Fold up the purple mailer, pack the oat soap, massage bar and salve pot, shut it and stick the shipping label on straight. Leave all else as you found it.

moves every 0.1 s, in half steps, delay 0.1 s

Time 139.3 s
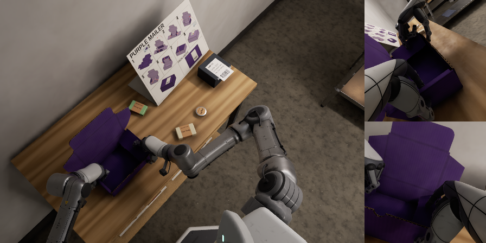C565 R467813357455589498435469570044t512510633i516593634m507547580r489543571e585779380 L425818330497600499434497425002t517463622i519439622m507452563r489454562e409762227

Lt500496499r500500501
Lm500500506
L500518494t500498500i499497501r500500501
Ri500500499 L500508494t499504500i498491501m499501511r500501504
Rt500499500r500499503 L499496496504500495500t498511500i498485501m499501516r500501506e497496491
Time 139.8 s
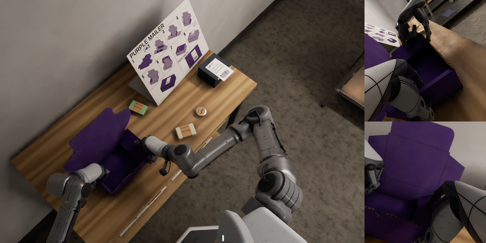C565 R467813357455589498435469570043t512510633i516593634m507547580r489543571e585779380 L425818330497600498434497425002t517464622i519438622m507452563r489454563e409762227

L499486496513500487500t498512500i498486501r500501506
L497486495513500486500t498510500m500500511r500501505
Lt499505500m500499507
Rt500499500i499501501 Lm500499505
hold
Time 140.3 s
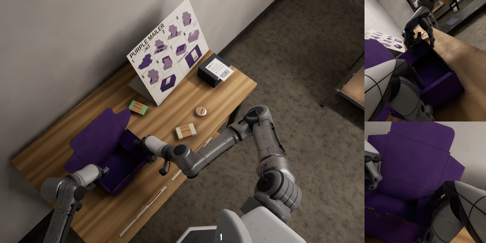C565 R466813357455589498435469570044t512509633i517593633m507547580r489543570e585779380 L425815329504600505434507425023t515477622i517422624m507453580r489456571e408762223

Rr500500504
hold
Lm500500502
L503492499497500501500
L503476499497500503500
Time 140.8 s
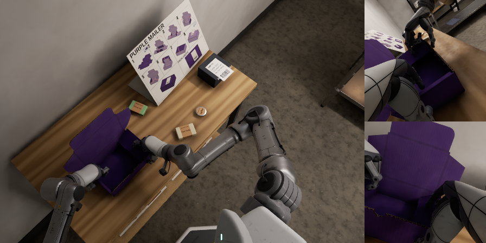C565 R466813357455589498435469570045t512509633i516593634m507547580r489543571e585779380 L425815329505600505434507425023t515477622i517422624m507453582r489456571e408762223

L502458501494500506500m500500499
L502448501491500508500m500500498
L502458501
hold
Lm500500499
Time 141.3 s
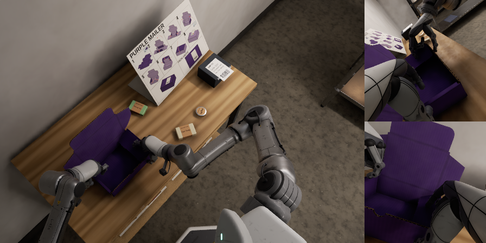C565 R466813358455589498435469570045t512509633i516593634m507547580r489543571e585779380 L425805329500600500434500425024t515477622i517422624m507453581r489456571e406755225

hold
Ri500501500 Li500501500
Rt500497501i500504501 L519498519t500499500
Ri500505501 L546500551499500502500t500496500i501505499m500500498r500500499
R503498503r499500504 L555522563t500498500i500501500m500501500r500501500
R506478506 L543556548t500498500i500503500m500501500r500501500
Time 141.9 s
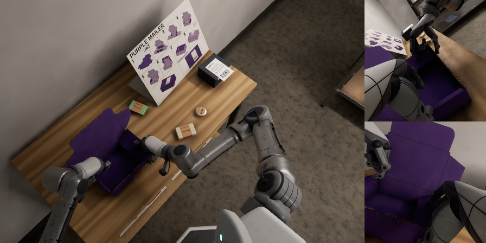C565 R466813357455589498435469570049t511506633i516597635m507547580r489543571e585779380 L429805334500600500434500425022t515476622i517423624m507453580r489456571e407756230

R511454512r500501503 L524576523500500500500t500501500i500499500m500500501r500500501
R520434517r500501499e517450525 L509578503i500499500
R523438525503494492500r501500497 L504568495
R523456531504486480500i500498500r500500497 L501554496
R522468535505480472500 L503542499
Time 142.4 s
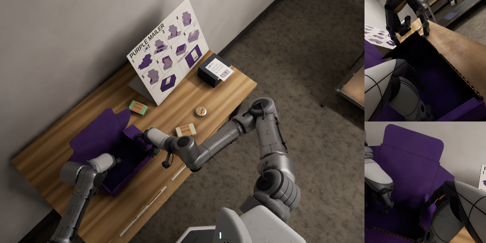C565 R470801362456590497434470569051t511506634i516599635m507547580r489544573e589769385 L435822341500600499434499425021t515475622i517424623m507453580r489457572e413766237

R519470536506478468500 L501532498
R519472536506478468500 L499522496
R518472535506478468500 Lt500499501
R515474537506478468500 Lt500498501i500501501r500500499
R516476535506478468500 Lt500495500i500504500m500500497r500500497
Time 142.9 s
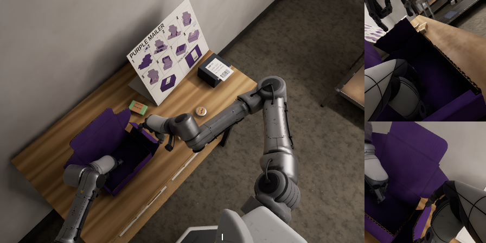C565 R477794372485599497415489551050t511506634i516597635m507547580r489544572e590740393 L435827341500600500434500425021t515476621i517425622m507453580r489457572e414768238

R519480532505476474500 Lt501492500i501506500
R518486529504472482500 Lt501492500i501507500m500500496r500500497
R516492527503466491500 Lt500493500m500500497r500500497
R514494526501464498500e524462498 Lt500496501i500502501m500500497r500500497
R515498524499464502500 Lt499499502i499499502m500500497r500500497
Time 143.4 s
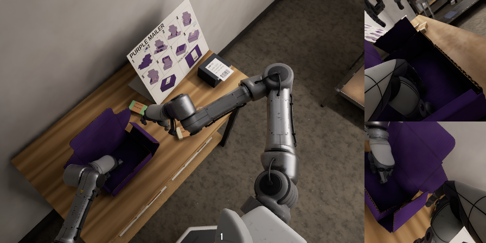C565 R483790381503600500404503526050t511506634i516597635m507547580r489544572e593727393 L435827342500600500434500425013t516470620i518430620m507453575r489457567e414769238

R513498523499462502500 Lt499501502i499497503m500500497r500499497
R511500523500462500500 Lt499503502i499496503
R511500525500462500500 Lr500499500
R511502525499462502500 Lt499504502i499495503m500500502r500500502
R509502524499462502500 Lm500500503r500500503
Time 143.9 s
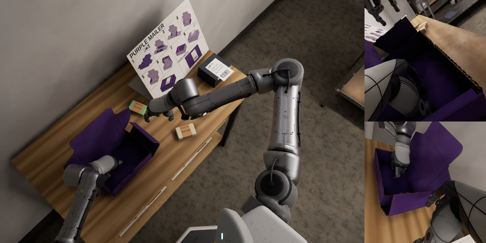C565 R486791388502600500400502491050t511506634i516597635m507547580r489544572e596720392 L435827342500600500434500425012t517470620i518430620m507453572r489455564e414768238

R509502522500462500500 Lm500500504
R508502522500462500500 Lt499505502i499494503r500500502
R508502522500462500500 Lm500500502r500501502
R506502521500462500500 Lm500500502
R504502520500462500500 Lr500500502
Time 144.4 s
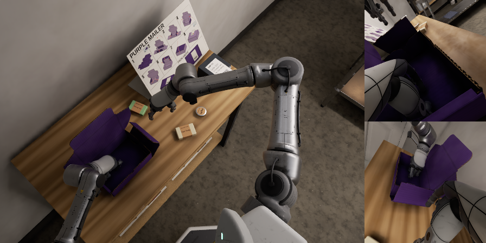C565 R489792394500600500409500458050t511506634i516597635m507547580r489544572e593721393 L435827342500600500434500425012t517470620i518430620m507453576r489456568e414768238

R504502520500462500500
R504500514500472500500 Lm500500501r500500501
R501498504500488500500
hold
hold
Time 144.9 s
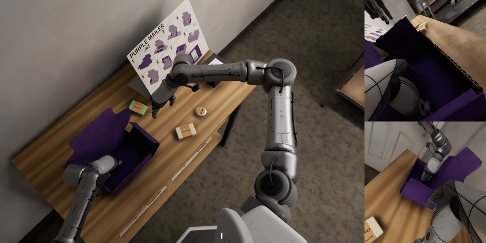C565 R489792398499600500422499438050t511506634i516597635m507547580r489544572e590724394 L435827342500600500434500425012t517470620i518430620m507453578r489456570e414768237

hold
hold
Lm500500501
R498500499
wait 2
R499500497500498500500i500499500
R495514496499496502500t501504498i500495498
